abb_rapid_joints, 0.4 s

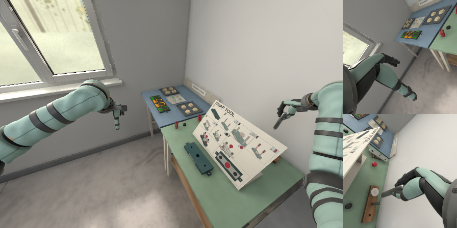R joints 30 52 36 88 79 -123 26, 455 -604 1118, 3 -12 -99, 99 -16 5, 9, tips 13 29 104, 17 49 105, 4 50 105. L joints 70 51 -46 105 88 -110 95, 541 152 1114, 0 0 -100, -100 0 0, 81, tips 13 10 103, 18 -89 104, 3 -90 105. Torso joints 311. Base. Camera 113 -15 1454, 78 -12 -61, -15 -99 1
T_ROB_R: MoveAbsJ [30.4,51.8,36.2,87.7,78.8,-122.9,26.4], vmax, fine, tool0;
T_ROB_R: g_MoveTo 8.7;
T_ROB_R: Set_thumb [12.8,28.6,104.0];
T_ROB_R: Set_index [17.4,49.4,104.9];
T_ROB_R: Set_middle [3.9,50.5,104.8];
T_ROB_L: MoveAbsJ [70.5,51.0,-46.0,105.2,88.4,-110.1,94.9], vmax, fine, tool0;
T_ROB_L: g_MoveTo 80.6;
T_ROB_L: Set_thumb [12.7,10.3,103.3];
T_ROB_L: Set_index [17.8,-89.0,104.3];
T_ROB_L: Set_middle [3.5,-89.5,105.2];
Set_torso [311.0];
Set_base [0.0,0.0,0.0];

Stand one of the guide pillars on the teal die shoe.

T_ROB_R: MoveAbsJ [38.2,55.4,26.1,91.5,95.7,-135.4,49.2], vmax, fine, tool0;
T_ROB_R: g_MoveTo 0.0;
T_ROB_R: Set_thumb [13.8,39.2,100.6];
T_ROB_R: Set_index [17.6,42.3,102.3];
T_ROB_R: Set_middle [3.7,46.5,103.0];
T_ROB_L: MoveAbsJ [70.4,51.0,-46.0,105.2,88.3,-110.0,94.9], vmax, fine, tool0;
Set_base [-0.1,-0.1,0.0];
